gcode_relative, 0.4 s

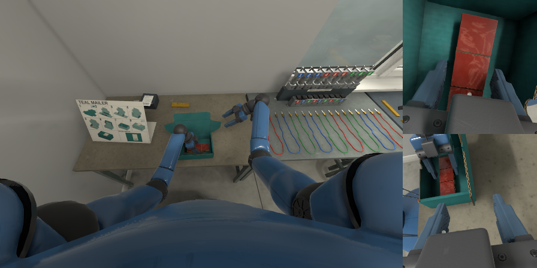R 587 -187 210, -1 74 -67, 100 0 -1, 64. L 504 -2 43, 0 -37 -93, -100 0 0, 64. Base. Camera 99 -5 858, 53 -4 -85, -7 -100 0

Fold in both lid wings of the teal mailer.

T2 G91 G1 X2.4 Y21.3 Z43.2 A-0.2 B0.0 C0.0 S64.0
